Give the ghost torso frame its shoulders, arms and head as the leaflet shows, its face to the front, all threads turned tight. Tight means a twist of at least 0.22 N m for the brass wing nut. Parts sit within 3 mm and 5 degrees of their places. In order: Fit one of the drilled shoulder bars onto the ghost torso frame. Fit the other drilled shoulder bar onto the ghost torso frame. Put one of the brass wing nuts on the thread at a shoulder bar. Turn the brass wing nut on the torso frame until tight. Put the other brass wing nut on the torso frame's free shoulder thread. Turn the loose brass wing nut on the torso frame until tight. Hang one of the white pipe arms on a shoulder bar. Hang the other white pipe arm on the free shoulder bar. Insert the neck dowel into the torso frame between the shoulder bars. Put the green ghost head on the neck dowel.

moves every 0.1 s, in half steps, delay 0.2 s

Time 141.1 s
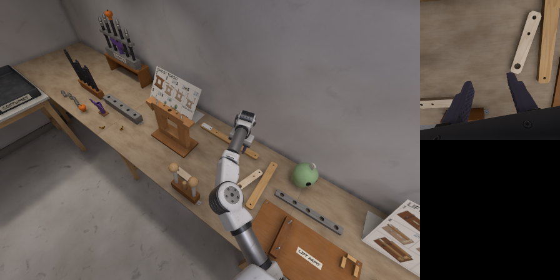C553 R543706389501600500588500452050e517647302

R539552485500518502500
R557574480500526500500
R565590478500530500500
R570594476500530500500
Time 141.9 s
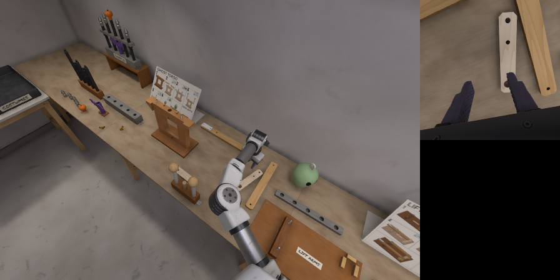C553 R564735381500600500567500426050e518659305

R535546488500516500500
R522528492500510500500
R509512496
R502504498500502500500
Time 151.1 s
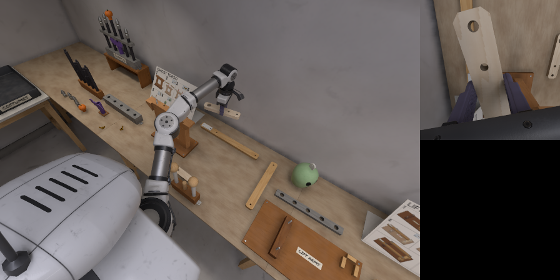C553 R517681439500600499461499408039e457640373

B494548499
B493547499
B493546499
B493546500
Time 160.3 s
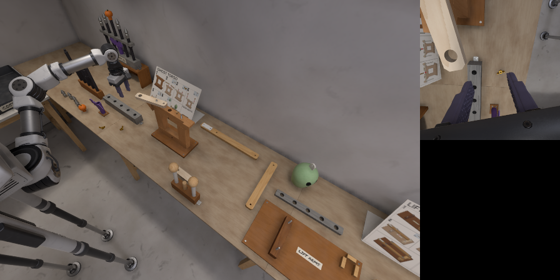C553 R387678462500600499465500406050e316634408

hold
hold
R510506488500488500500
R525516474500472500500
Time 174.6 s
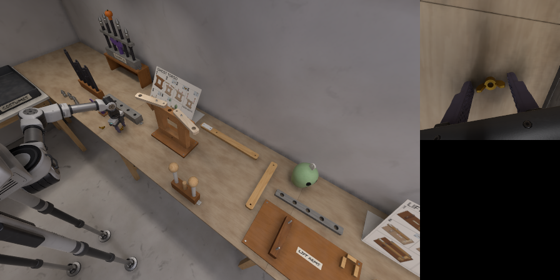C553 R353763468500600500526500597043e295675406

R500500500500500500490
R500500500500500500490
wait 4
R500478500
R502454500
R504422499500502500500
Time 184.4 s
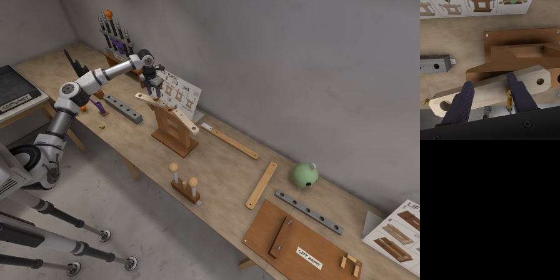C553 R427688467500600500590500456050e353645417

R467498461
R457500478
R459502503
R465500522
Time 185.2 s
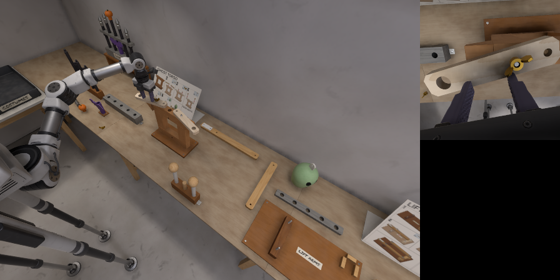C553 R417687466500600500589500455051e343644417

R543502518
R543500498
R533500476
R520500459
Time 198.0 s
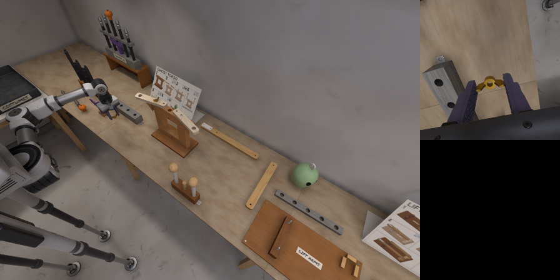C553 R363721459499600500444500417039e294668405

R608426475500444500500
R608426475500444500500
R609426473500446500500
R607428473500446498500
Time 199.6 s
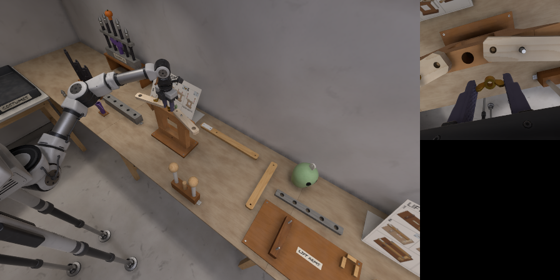C553 R457681436499600499584500445039e375641411

R519504495500490498500
R506502499
R500502500500500500500
hold
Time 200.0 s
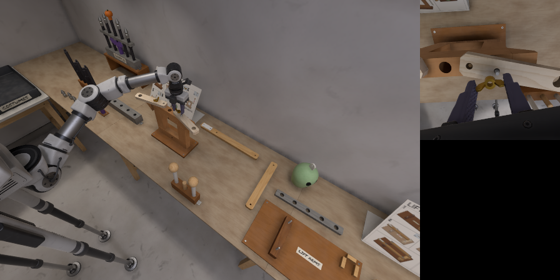C553 R465682434500600500590500456039e380642409

R500500500
R504502499
R506504499
R509508498
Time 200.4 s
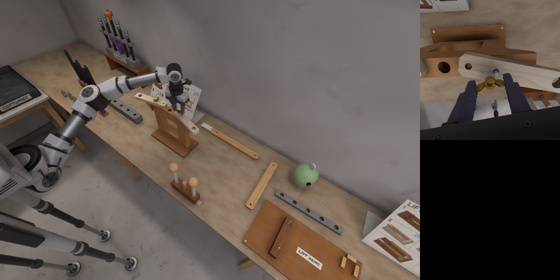C553 R465683434500600500590500456039e380642409

R508508499
R511508498
R511508498
R506508499
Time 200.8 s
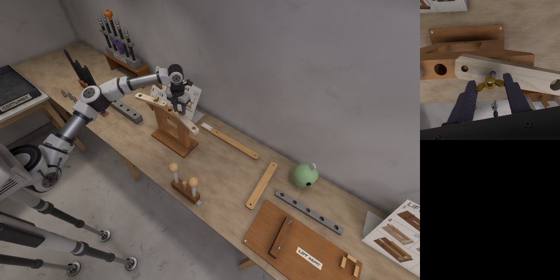C553 R467684434500600500590500456039e382643408

R502510500
R500512500
R500512500
R500514500
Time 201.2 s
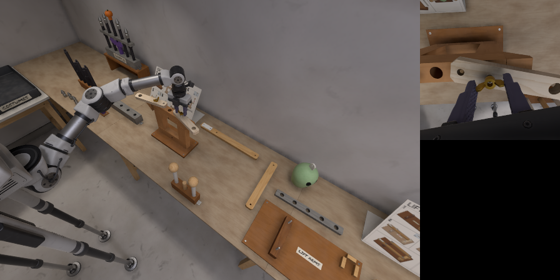C553 R468686434500600500590500456039e383644408

R500512500
R500500500
hold
hold
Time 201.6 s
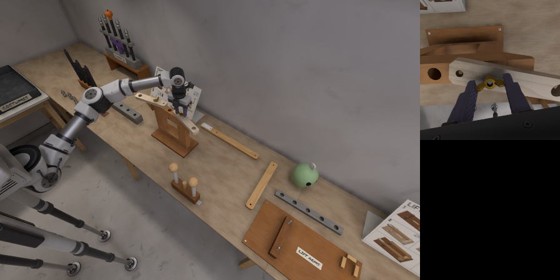C553 R467687433500600500590501456039e383644409

hold
hold
hold
R500500500500520500500
R500502500500542500500
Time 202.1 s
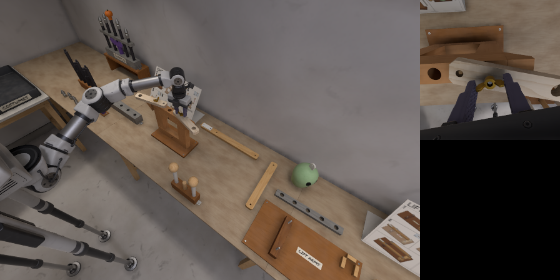C553 R467687433500600500590500456039e382644409

R500502500500574500500
R500502500500598498500
R500502500500612498500
R500502500500616500500
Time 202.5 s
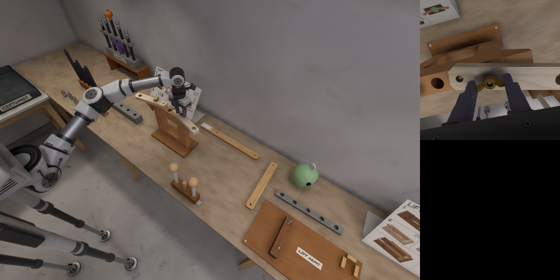C553 R467687433500600500560500420039e382645409

R500500500500616500500
R500500500500610500511
R500500502500572500500
hold
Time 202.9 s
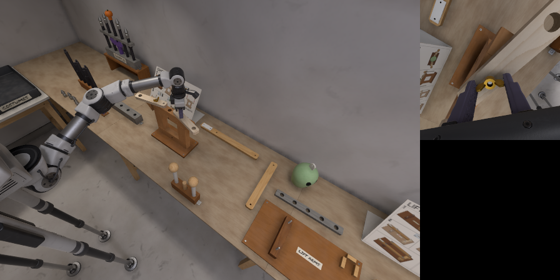C553 R467687433500600500484500401039e382646410

hold
R498500500
R485500503
R473498511498500500500
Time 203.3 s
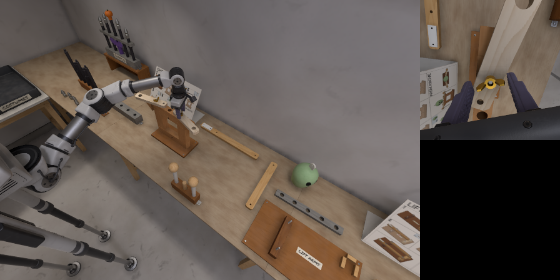C553 R467687434500600500472500404050e382647410

R474498532
R487500550
R504504554
R520504544
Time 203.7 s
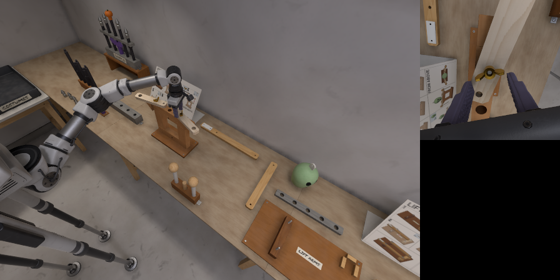C553 R463687439501600499472499404050e379647411

R538502527
R547500511
R550500491
R546500474
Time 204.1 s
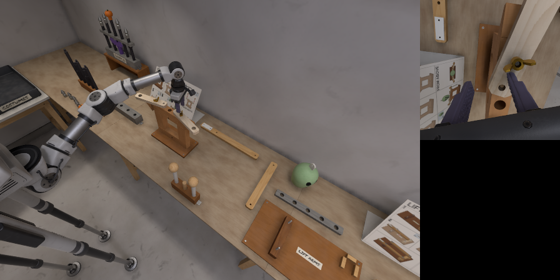C553 R469687446500600499472499404051e391648405

R531500463
R510500459
R487498463
R469498472500500500500
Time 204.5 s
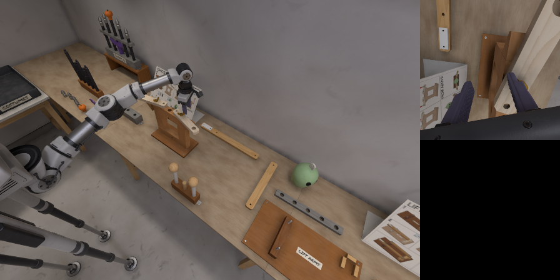C553 R475687440500600500472500404050e395648402

R453498489
R448498507
R452500526
R466500538
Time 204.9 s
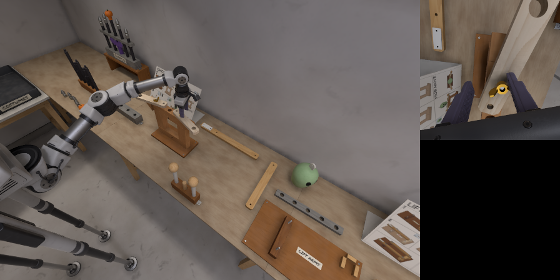C553 R468687437500600500472500404050e384647409

R492502541
R515502537
R536502527
R549502511
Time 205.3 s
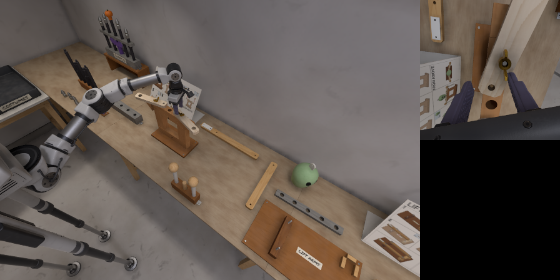C553 R464687443500600499472499404051e384647409

R551502489
R545502476
R528500479
R512500492
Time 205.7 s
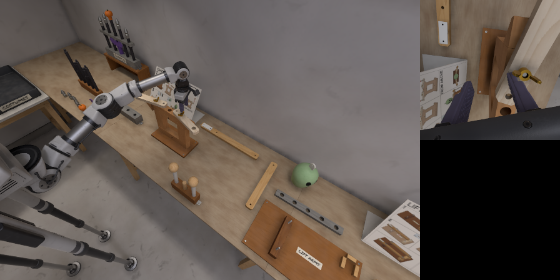C553 R474687444500600500472500404050e397648401

hold
hold
R499500484
R496500467
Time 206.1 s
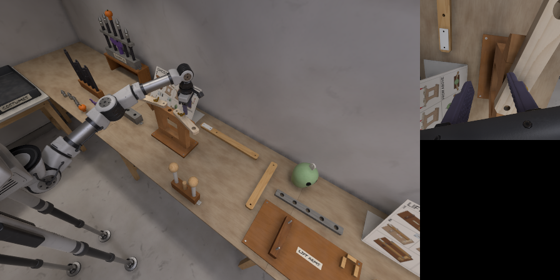C553 R475687442500600500472500404050e398648400

R480498464
R467498471
R453498489
R448500509
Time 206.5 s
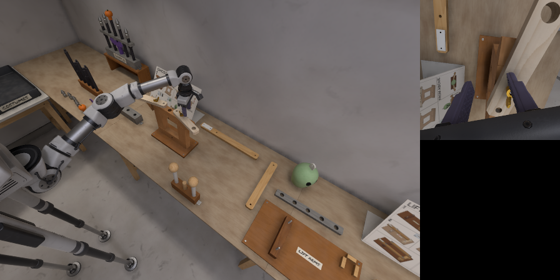C553 R473688437500600500472500404050e389647406

R454500528
R470500539
R494502542
R517502538
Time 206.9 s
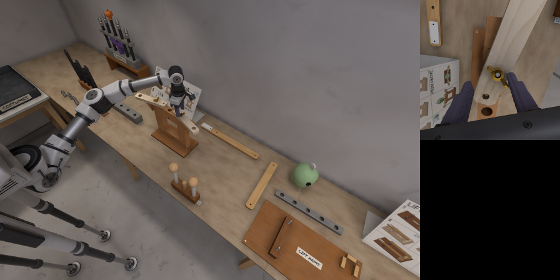C553 R464687441500600500472500404051e381647410

R538502525
R549502509
R551502487
R544500472
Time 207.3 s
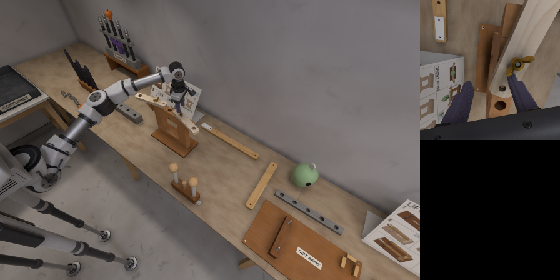C553 R469688446500600499472499404051e392648405

R527500462
R505500460
R482498464
R464498473
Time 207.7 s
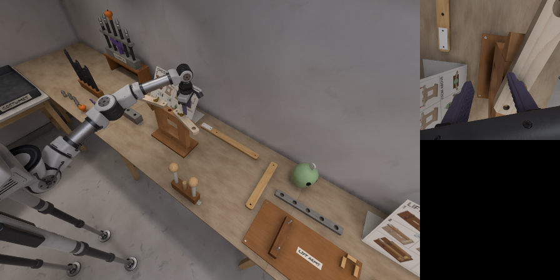C553 R475688441500600500472500404050e395648403

R453498491
R447500511
R454500528
R470500539
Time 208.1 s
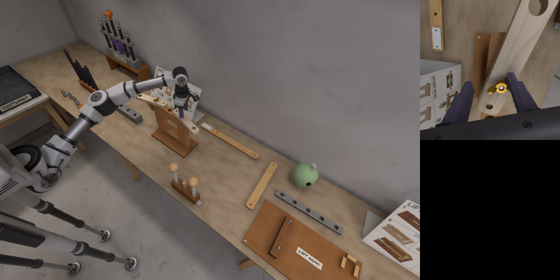C553 R467688437500600500472500404050e383647409

R497502540
R520502536
R538502525
R549502509
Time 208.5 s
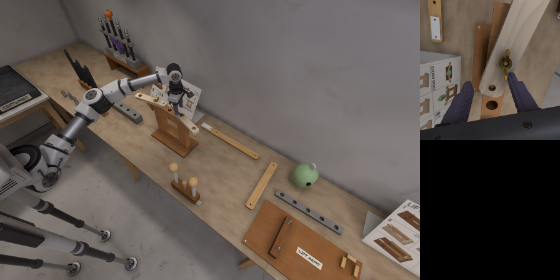C553 R464688443500600499472499404051e385648409

R549502487
R544500470
R526500460
R505498460
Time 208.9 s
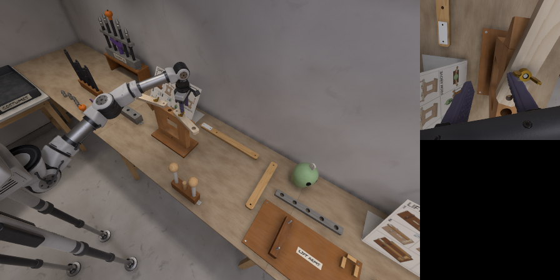C553 R474688443500600500472500404050e396648402

R480498468
R465498471
R460498476
R465500481
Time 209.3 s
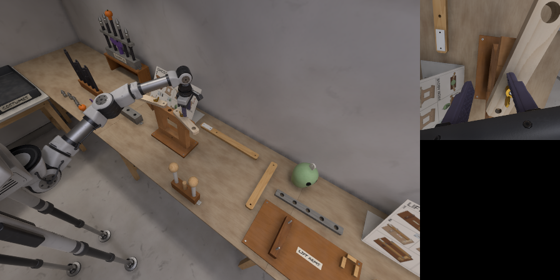C553 R473688437500600500472500404050e389647407

R480500488
hold
hold
R500500500
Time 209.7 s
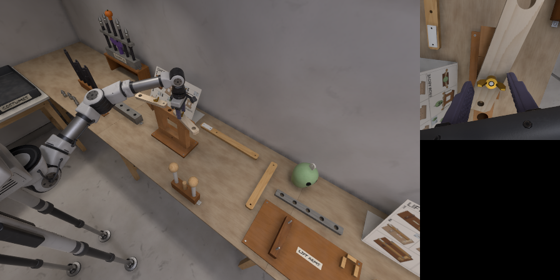C553 R467688434500600500472500404050e382647410

R498500500500502500500
R500500500500512500500
R500502500500524500500
R500504500500532500500
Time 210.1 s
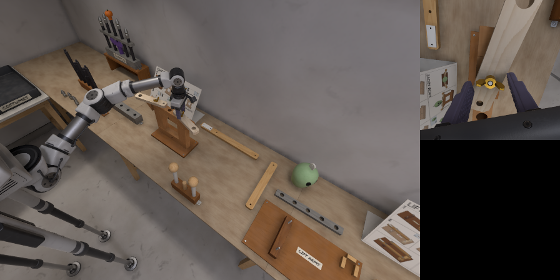C553 R467688434500600500469500405050e382647410

R500504502500534500500
R500502502500532500500
R500500500500526500460
R500500498500516500460
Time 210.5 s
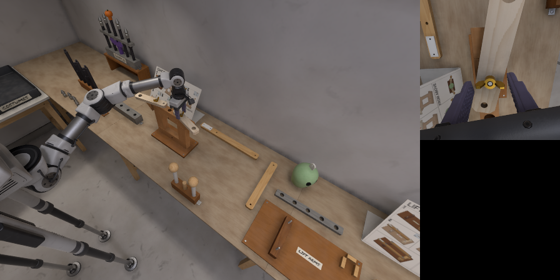C553 R467689434500600500451500413050e382648410

R500500500500506500460
hold
hold
R502500500500500500460
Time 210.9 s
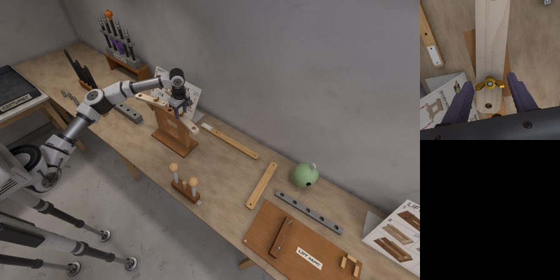C553 R467689434500600500442500418046e382648410

R502500500500506500500
R502500500500536500500
R500500500500568500500
R500500500500588500500
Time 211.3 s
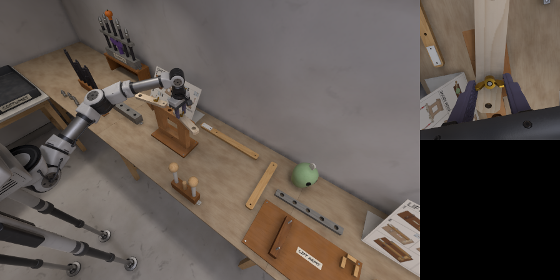C553 R467689434500600499439499420039e382648410

R500500500500592498500
R500500500500592498500
R500500500500590498500
R500500500500590498500
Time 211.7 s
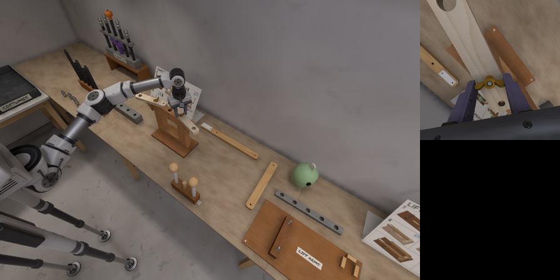C553 R467689434500600499405499469039e383649410

R498500500500588498500
R498500500500574498500
R498500500500554498500
R498500500498530500500
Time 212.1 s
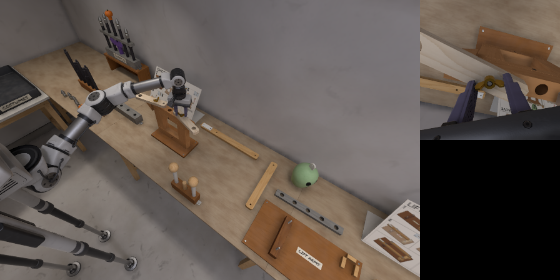C553 R468689434499600500406499535039e383649410

R496500499498514500500
hold
hold
R500500500500500500500
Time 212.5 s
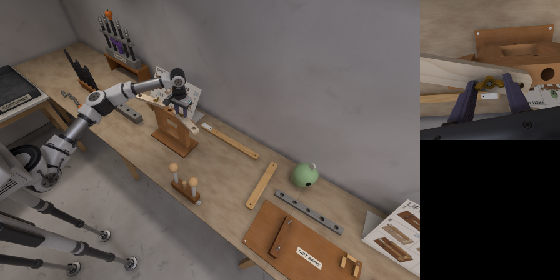C553 R468689434500600500411500546039e383650410

hold
hold
hold
R498500500500500500513
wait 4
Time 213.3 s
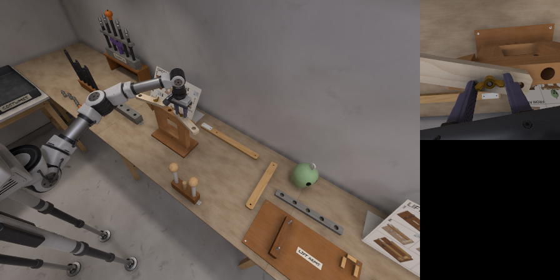C553 R468689434500600500412500547052e383650410

hold
R500480500
R498460498498504498520
R503434484497514495500
R508428467496524491500
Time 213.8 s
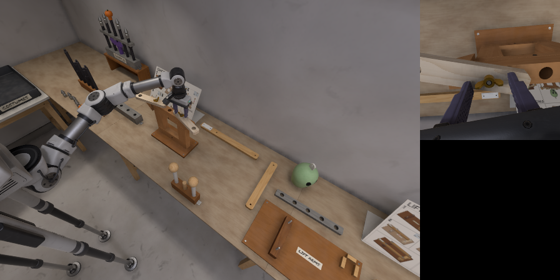C553 R467685434500600500412500547052e383648409

R521458429492534488500
R530502396490538486500
R534530374488540488500
R532534372486540487500
